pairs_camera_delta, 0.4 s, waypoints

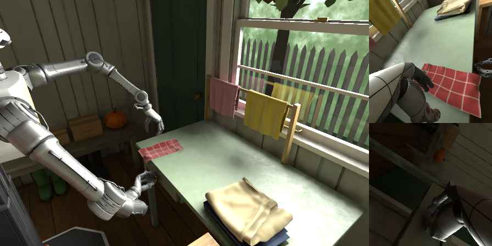R -173 324 1281, 83 -17 53, -55 -37 75, 11, tips 17 39 132, 24 61 133, 5 72 135, -12 65 131. L -202 57 1399, -20 89 40, -96 -26 9, 49, tips 13 -18 134, 25 -84 135, 7 -84 136, -12 -85 132. Base. Camera 1598, -2 -89 -46

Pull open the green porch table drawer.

R: position x=-114 y=+32 z=-64 rotation rx=+0.4 ry=+0.0 rz=-0.2 grip=-11 thumb thumb_x=+0 thumb_y=+32 thumb_z=-16 index index_x=-1 index_y=-9 index_z=-4 middle middle_x=+0 middle_y=-18 middle_z=-9 ring ring_x=+0 ring_y=+0 ring_z=+0 | L: position x=+0 y=+0 z=+0 rotation rx=+0.0 ry=+0.0 rz=-0.1 grip=+1 thumb thumb_x=+0 thumb_y=+0 thumb_z=+0 index index_x=+0 index_y=+0 index_z=+0 middle middle_x=+0 middle_y=-1 middle_z=+0 ring ring_x=+0 ring_y=+0 ring_z=+0 | base forward=+0 left=+0 turn_left=+0.0
